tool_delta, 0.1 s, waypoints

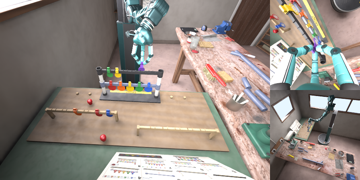R 39 343 558, -1 99 -13, 90 7 42, 13, tips 0 -16 152, 11 6 150, -13 8 152. Base. Camera 612, 0 71 71, 100 -1 0

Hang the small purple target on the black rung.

R498503501500500500488t500503499i500500500m503496499 B500500500
